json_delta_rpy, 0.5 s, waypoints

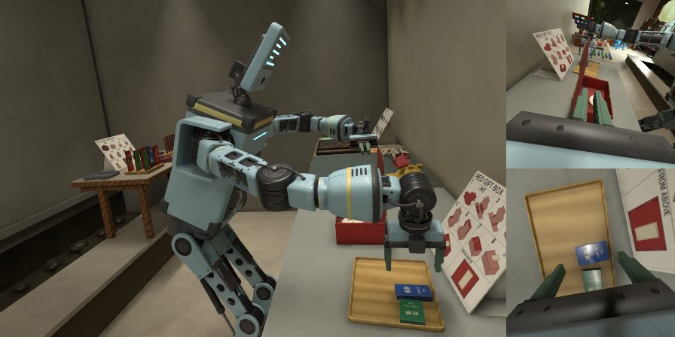R 630 -409 93, -1 27 -96, 100 4 0, 98. L 530 220 250, 8 -96 -26, -100 -8 0, 11. Base. Camera 535 -1250 546, -31 93 -22, 95 29 -11

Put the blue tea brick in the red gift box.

{"right": {"position": {"x": 0.3, "y": 9.6, "z": -69.7}, "rotation": {"roll": 0.0, "pitch": 0.0, "yaw": 1.0}}, "left": {"position": {"x": 0.3, "y": 0.2, "z": -0.2}}, "base": {"forward": 0.1, "left": -0.1, "turn_left": 0.0}}
